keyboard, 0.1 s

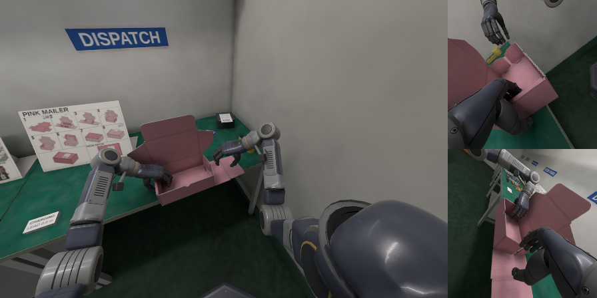R 6 485 461, -26 96 9, -97 -26 -1, 48, tips 14 15 124, 21 79 125, 4 78 125, -12 79 122, -27 81 109. L -279 560 392, 5 100 2, -92 5 -40, 44, tips 15 -18 124, 21 -76 125, 4 -76 125, -12 -77 122, -27 -79 109. Base. Camera 1388, 0 65 76, 100 0 0

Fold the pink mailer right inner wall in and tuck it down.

R> d14 f6 s7 e4 j3 z11 thumb 0 -2 0 index 0 2 0 middle 0 2 0 ring 0 2 0 little 0 2 0 L> d1 w1 j1 z8 thumb 0 1 0 index 0 -2 0 middle 0 -1 0 little 0 -2 0
